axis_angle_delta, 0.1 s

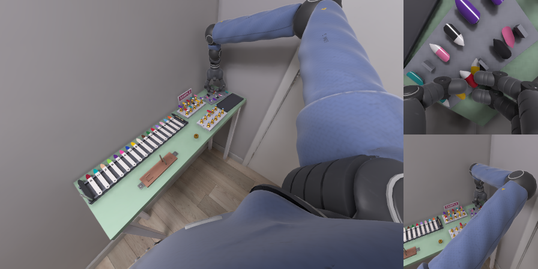R 886 -492 14, 3 -8 -100, 54 84 -5, 7, tips 0 -16 159, 15 14 161, -15 13 160. Base. Camera 127 -39 571, 58 -27 -77, -42 -91 0

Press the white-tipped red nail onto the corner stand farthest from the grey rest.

position: 0.0 -0.1 0.0; rotation: 0.28 0.48 0.83 0.3; gripper: 0.8; thumb: 0.0 -0.3 0.0; index: 0.0 0.1 -0.1; middle: 0.0 -0.5 0.0
base: 0.0 0.0 0.0
